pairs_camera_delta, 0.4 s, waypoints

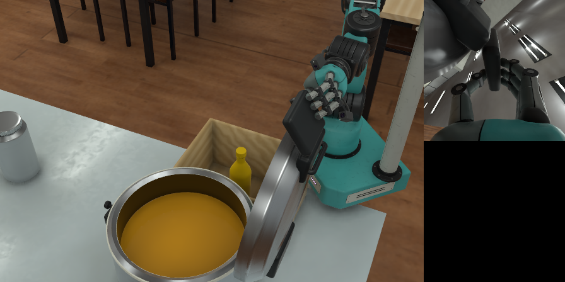R 170 -61 950, -49 51 -71, 74 -18 -64, 17, tips 0 -17 121, 19 15 123, 0 15 123, -19 15 123. Camera 1302, -1 -73 -69

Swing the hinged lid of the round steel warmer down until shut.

position x=-17 y=-7 z=+4 rotation rx=-1.1 ry=+1.4 rz=-1.6 grip=-15 thumb thumb_x=+0 thumb_y=+11 thumb_z=-4 index index_x=+0 index_y=-5 index_z=-2 middle middle_x=+0 middle_y=-5 middle_z=-2 ring ring_x=+0 ring_y=-5 ring_z=-2
